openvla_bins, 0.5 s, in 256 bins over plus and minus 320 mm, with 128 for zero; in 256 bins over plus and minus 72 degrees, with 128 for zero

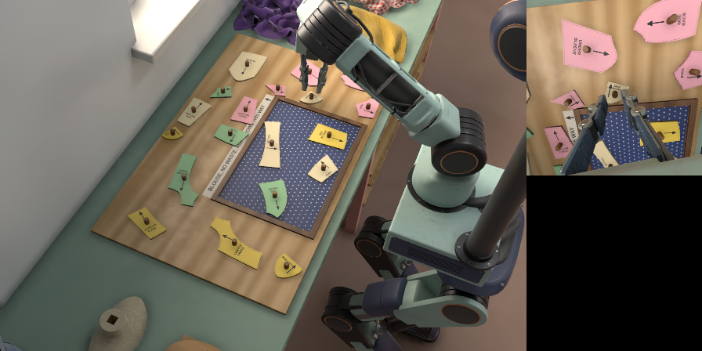R 133 -248 1633, 0 60 80, 97 21 -15, 28. Base. Camera 1220, 0 -60 -80

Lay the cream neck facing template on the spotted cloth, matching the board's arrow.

128 128 128 128 128 128 51 128 128 128
